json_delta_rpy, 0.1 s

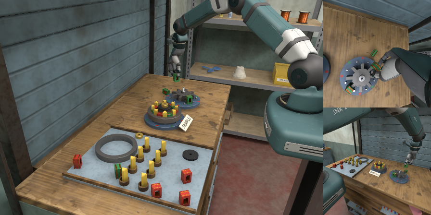R 546 -351 126, -42 36 -83, 64 -54 -55, 0, tips 18 42 121, 17 71 108, 6 43 74. Base. Camera 270 846 571, 25 -85 -46, -95 -30 3

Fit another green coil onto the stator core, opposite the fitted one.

{"arm": {"position": {"x": 1.1, "y": -3.5, "z": -8.5}, "rotation": {"roll": 0.0, "pitch": 0.0, "yaw": 0.4}}}
